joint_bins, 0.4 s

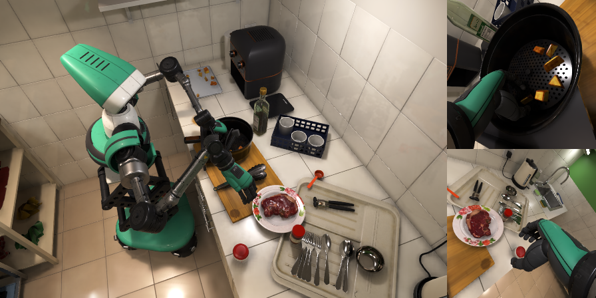R joints 121 93 -78 108 64 -109 58, 391 -532 262, -1 0 -100, 55 -84 0, 54, tips 15 12 124, 21 81 126, 4 81 126, -12 82 122, -27 84 109. L joints 112 -1 -102 88 79 -90 93, 443 -107 60, -20 15 -97, -97 -14 18, 40, tips 15 -19 124, 24 -74 126, 7 -74 125, -10 -40 66, -22 -39 59. Torso joints 241. Base. Camera 171 -998 1123, 20 60 -77, 93 -36 -4

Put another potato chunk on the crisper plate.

129 128 129 128 128 127 128 144 128 128 128 128 128 128 128 128 128 128 128 128 128 128 128 146 132 147 124 144 111 114 105 128 128 128 128 128 128 128 128 128 128 128 128 128 128 128 127 128 128 128
